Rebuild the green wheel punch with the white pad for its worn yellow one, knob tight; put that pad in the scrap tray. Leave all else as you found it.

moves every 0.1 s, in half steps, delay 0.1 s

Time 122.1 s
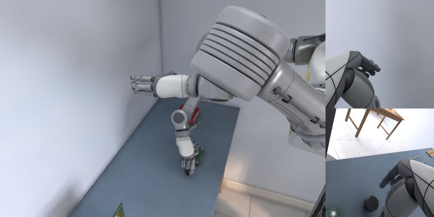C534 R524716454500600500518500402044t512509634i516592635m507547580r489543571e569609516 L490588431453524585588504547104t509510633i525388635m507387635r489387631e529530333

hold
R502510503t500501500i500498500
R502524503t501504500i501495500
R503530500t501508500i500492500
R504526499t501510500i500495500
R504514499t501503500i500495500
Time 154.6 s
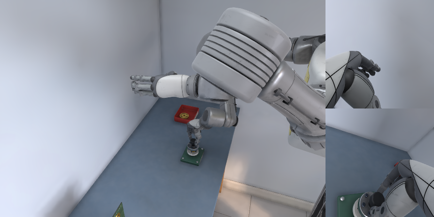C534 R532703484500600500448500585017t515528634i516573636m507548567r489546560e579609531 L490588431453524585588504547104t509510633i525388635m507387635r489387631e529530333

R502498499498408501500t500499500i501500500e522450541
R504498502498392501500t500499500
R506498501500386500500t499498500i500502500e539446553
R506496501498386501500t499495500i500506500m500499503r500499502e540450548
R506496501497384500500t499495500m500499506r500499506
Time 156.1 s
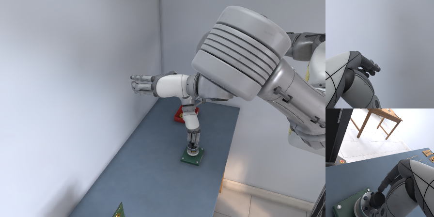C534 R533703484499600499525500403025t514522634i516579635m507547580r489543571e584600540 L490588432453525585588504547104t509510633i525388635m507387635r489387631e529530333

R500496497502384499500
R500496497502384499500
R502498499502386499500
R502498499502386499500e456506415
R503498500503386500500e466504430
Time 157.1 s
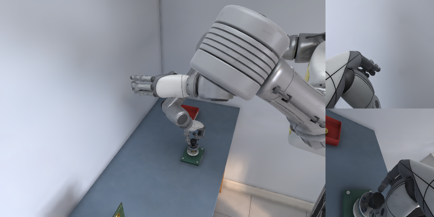C534 R532703484500600499578500563025t514522634i516579635m507547580r489543571e562597506 L490588431453524585588504547104t509510633i525388635m507387635r489387631e529529334

R502498499502442499500
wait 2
R503498500
Rt500501500
Rt501505500i500497500
Ri500496500
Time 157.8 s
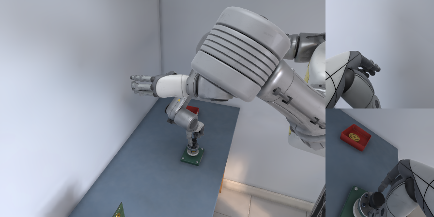C534 R532703484501600500552499585024t514522634i516579635m507547580r489543571e561593503 L490588432453524585588504547104t509510633i525388635m507387635r489387631e529530333

Rt501505500
Rt501504500i500496500
Rt500501500i500496500
Ri500501500
Rt501513496i501489497m500500499r500500499
Rt503529490i504474491m500500497r500500497
Rt505541482i506462483m500500496
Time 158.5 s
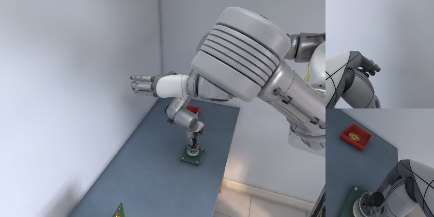C534 R532703484501600500552499585016t515528634i517574635m507547580r489543571e561593503 L490588431453524585588504547104t509510633i525388635m507387635r489387631e529530333

Rt504540483r500500497
R504498502498522501500t504539483i505462483m500500497r500500497
R504498502498550501500t503534487i504467487m500500497r500500497
R504498502500578500500t502526491i502475491m500500497r500500497
R504500502500596500500t503528490i501474490m500500497r500501497
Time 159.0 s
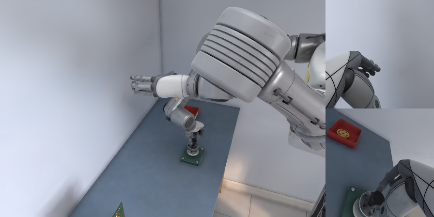C534 R532703484500600500570500571014t515530634i520572635m507547574r489543566e562595505 L490588431453524585588504547104t509510633i525388635m507387635r489387631e529530333

R504500502500608500500t504533487i502470488m500500497r500501497
R504500502498610501500t505536485i505467486m500500497r500501497
R504500502500610500500t505540482i503463483m500500497
R504500505500612500500t505539483m500501497r500501498
R504500502498612501500t506540483
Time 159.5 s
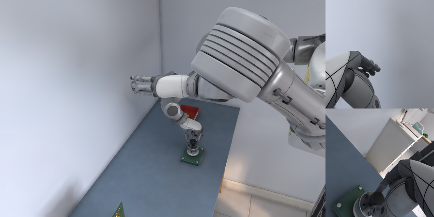C534 R532703484501600500599499486014t515530634i519572635m507547569r489545561e568607514 L490588431453524585588504547104t509510633i525388635m507387635r489387631e529530333

R506498501500612503500t506540483m500501499r500502499
R506500501498612501500t506540482
R504500499498612501500t506540482
R504500499498612501500t506540482
R504500499498612501500t506540482
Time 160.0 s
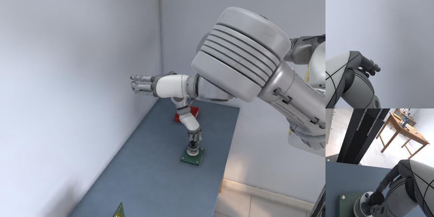C534 R532703484500600501543501410014t515530634i519572635m507548568r489547560e582611535 L490588432453524585588504547104t509510633i525388635m507387635r489387631e529530333

R504500499498610501500t507540482e569488565
R504500499498612501500t507540482
R504500499498612501500t507540482
R503500495498612501500t507539482
R503500490498610501500t507539483
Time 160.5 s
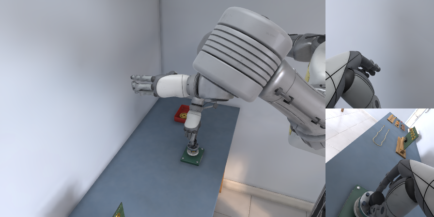C534 R532703484501600501449501414014t515530634i519573635m507548568r489547560e597605550 L490588432453524585588504547104t509510633i525388635m507387635r489387631e529530333

R501498492497610502500t507540483e397376421 Le497500505
R501496494500610503500t508541482i504465484e421426425
R500498497503612500500t505541482e461496460
R502498499503612500500t505542482e494554492
R503498500503612500500t505542482e515596509
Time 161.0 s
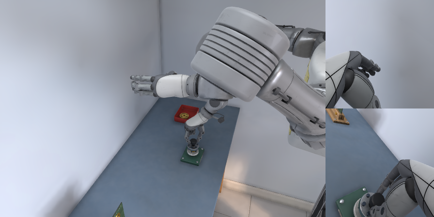C534 R532703484500600498400500494015t515528634i517570634m507548568r489547560e581584538 L490588431453524585588504547104t509510633i525388635m507387635r489387631e529530333

R504498502503610500500t505542482e507604492
R504500502504610499500t505541482
R504500499503602500500t504541482i506465483e474564454
R505498496503588500500t504541482
R505498496503558500500t504541482
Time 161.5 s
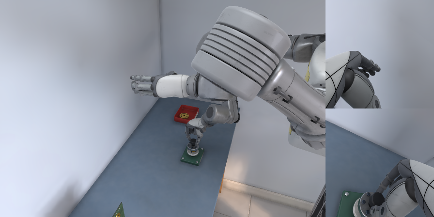C534 R532703484500600499435501576015t515528634i519570634m507548568r489547560e580604534 L490588431453525585588504547104t509510633i525388635m507387635r489387631e529530333

Rt504541483
R508498501502508499500t504540483
Rt504540483
Rt504540483
Rt503534487i501469487
R507500502t501515496i500487496
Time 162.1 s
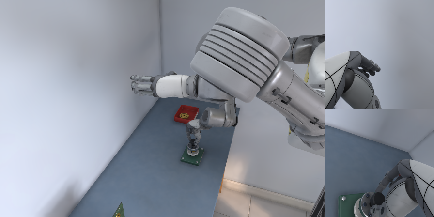C534 R532703484500600500449500586014t515529634i520570635m507548568r489547560e578609531 L489588431453525585588504547104t509510633i525388635m507387635r489387631e529530333

Rt500499500i499500500
Ri498501500
R506502501500502500500t500499500
Ri499500500
Rt500498500i500501500
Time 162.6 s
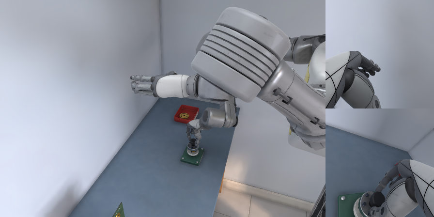C534 R532704484500600500450500587018t515527634i521573635m507548568r489547560e579609531 L490588432453524585588504547104t509510633i525388635m507387635r489387631e529530333

R503494500t499494500i499506500m500499502r500499502
R503486500t498489500i498512500m500499506r500499505
R503464500500492500500t498489500i496516500m500498508r500499506e499466511
R506444501501484502500t498489500i497514500m500499508r500499506e501452517
R514436499503478508500t499491500i498511500m500500506r500499505e506446523
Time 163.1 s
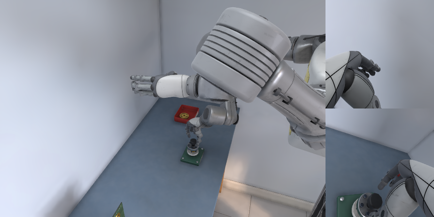C534 R532699484500600500447500585035t513516634i518588635m507546575r489545566e578607531 L490588432453524585588504547104t509510633i525388635m507387635r489387631e529530333

R526440497504476515500r500498504
R536452497507476522500i499502500m500501502r500499503
R540464496508478529500i500499500r500499502e524510524
R545472495509480534500i500498500e538546529
R548476496509480534500e550568532
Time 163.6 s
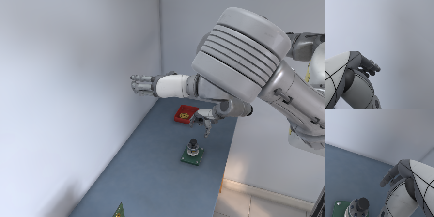C534 R538686483482598504433485572046t512508634i516595635m507547580r489543571e582599537 L490588431453524585588504547104t509510633i525388635m507387635r489387631e529530333

R549476495510480533500e556574532
R548476496509480534500e561572529
R546478497509480534500e557560524
R546480497509482534500e556554522
R539484498508484527500e545540515
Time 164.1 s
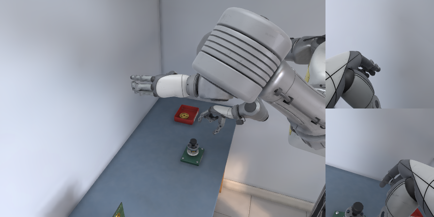C534 R548679482454589506429459558046t512508634i517594635m507547580r489543571e595615545 L490588432453524585588504547104t509510633i525388635m507387635r489387631e529530333

R529488498506488521500e533526513
R514494499e518512506
R507498499501498504500
hold
hold
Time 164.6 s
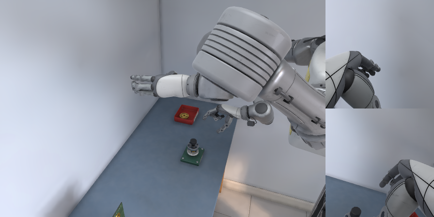C534 R553677482443582506431449551046t512508634i517594635m507547580r489543571e602622547 L490588432453524585588504547104t509510633i525388635m507387635r489387631e529530333

hold
hold
hold
R504500499
hold
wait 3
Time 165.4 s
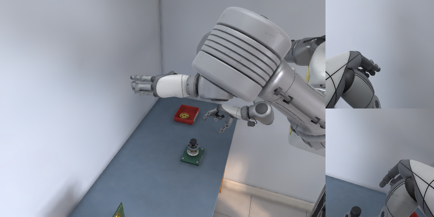C534 R553677482443582506431449551046t512508634i517594635m507547580r489543571e602622547 L490588432453524585588504547104t509510633i525388635m507387635r489387631e529530333

hold
hold
hold
hold
hold
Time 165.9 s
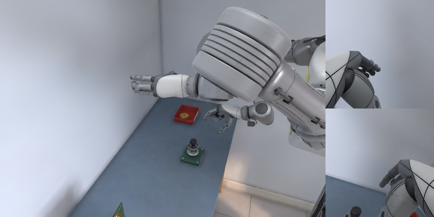C534 R553677482443582506431449551046t512508634i517594635m507547580r489543571e602622547 L490588432453524585588504547104t509510633i525388635m507387635r489387631e529530333

done
